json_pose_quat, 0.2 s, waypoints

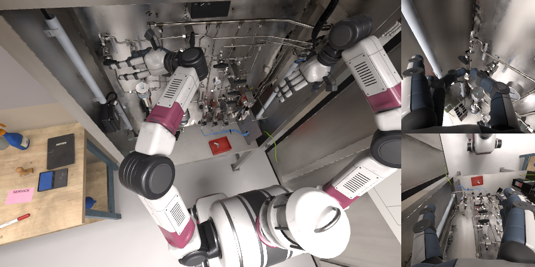R 443 -241 806, 0 0 -100, 0 100 0, 126, tips 0 -75 145, 23 74 147, 0 74 147, -23 74 147. L 643 317 855, 61 73 -32, 76 -65 -4, 6, tips 0 13 145, 23 -87 141, 0 -11 147, -23 -78 145. Camera 116 261 1299, 42 -19 -89, -24 -97 9
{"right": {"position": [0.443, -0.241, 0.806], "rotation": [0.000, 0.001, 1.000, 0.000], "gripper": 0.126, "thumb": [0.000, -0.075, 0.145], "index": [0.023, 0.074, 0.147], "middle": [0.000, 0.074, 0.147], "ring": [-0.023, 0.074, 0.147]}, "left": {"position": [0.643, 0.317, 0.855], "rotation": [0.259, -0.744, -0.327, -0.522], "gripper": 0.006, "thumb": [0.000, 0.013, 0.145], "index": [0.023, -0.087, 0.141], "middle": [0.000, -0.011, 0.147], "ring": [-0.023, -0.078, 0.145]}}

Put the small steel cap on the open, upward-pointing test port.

{"right": {"position": [0.443, -0.242, 0.806]}, "left": {"position": [0.670, 0.346, 0.891], "rotation": [0.260, -0.743, -0.321, -0.527], "gripper": 0.000, "thumb": [0.000, -0.002, 0.138], "middle": [0.000, 0.014, 0.134], "ring": [-0.023, -0.077, 0.145]}}
